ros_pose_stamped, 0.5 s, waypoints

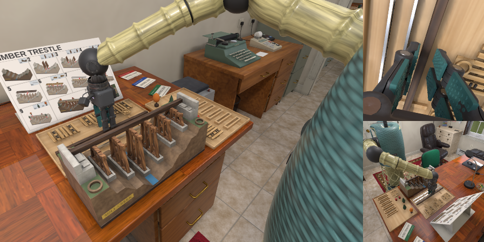R 771 176 59, 0 0 -100, 98 18 0, 22. Base. Camera 111 330 525, 64 -50 -58, -59 -81 4
pose: {position: {x: 0.7715, y: 0.1755, z: 0.0587}, orientation: {x: 0.639, y: 0.769, z: -0.002, w: 0.000}}
gripper: {position: 0.0224}
base: {forward: 0.0000, left: 0.0000, turn_left: 0.000}

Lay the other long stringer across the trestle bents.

pose: {position: {x: 0.7717, y: 0.1753, z: 0.0357}, orientation: {x: 0.642, y: 0.767, z: -0.001, w: 0.000}}
base: {forward: 0.0001, left: 0.0000, turn_left: 0.000}
